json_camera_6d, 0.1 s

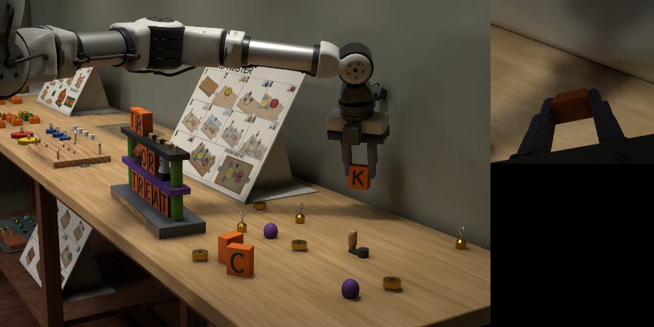R 228 14 1442, 12 89 45, 90 10 -43, 37. Base. Camera 434, 0 -97 -23
{"arm": {"position": [0.228, 0.014, 1.442], "rotation": [0.430, -0.452, 0.782, 0.895, 0.103, -0.433], "gripper": 0.037}, "base": [0.000, 0.000, 0.000]}

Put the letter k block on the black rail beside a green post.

{"arm": {"position": [0.201, -0.012, 1.429], "rotation": [0.477, -0.447, 0.757, 0.870, 0.114, -0.481], "gripper": 0.000}, "base": [0.000, 0.000, 0.000]}
